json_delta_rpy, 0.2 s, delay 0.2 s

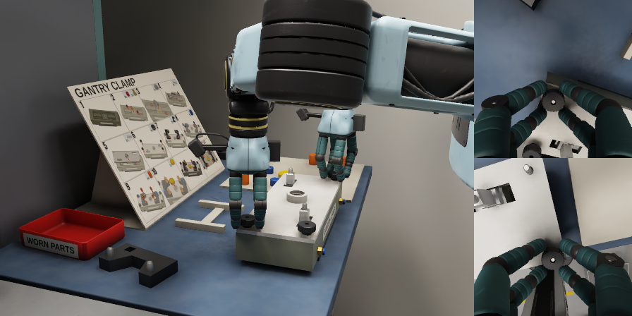R 329 -144 77, 1 0 -100, -23 -97 0, 14, tips 19 -15 131, 19 15 131, -19 15 131, -19 -15 131. L 424 147 77, 0 0 -100, 32 -95 0, 13, tips 19 15 131, 19 -15 131, -19 -15 131, -19 15 131. Base. Camera 200 834 370, 32 -91 -26, -94 -33 0

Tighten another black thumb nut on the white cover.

{"right": {"position": {"x": 0.3, "y": -0.4, "z": 0.3}, "rotation": {"roll": -0.2, "pitch": 0.0, "yaw": 23.8}, "grip": 0.03, "thumb": {"thumb_x": 0.0, "thumb_y": 2.5, "thumb_z": 0.0}, "index": {"index_x": 0.0, "index_y": -2.5, "index_z": 0.0}, "middle": {"middle_x": 0.0, "middle_y": -2.9, "middle_z": 0.0}, "ring": {"ring_x": 0.0, "ring_y": 2.5, "ring_z": 0.0}}, "left": {"position": {"x": -0.2, "y": 0.7, "z": -0.6}, "rotation": {"roll": -0.1, "pitch": 0.0, "yaw": 22.1}, "grip": 0.02, "thumb": {"thumb_x": 0.0, "thumb_y": -3.1, "thumb_z": 0.0}, "index": {"index_x": 0.0, "index_y": 2.5, "index_z": 0.0}, "middle": {"middle_x": 0.0, "middle_y": 2.3, "middle_z": 0.0}, "ring": {"ring_x": 0.0, "ring_y": -2.7, "ring_z": -0.1}}}
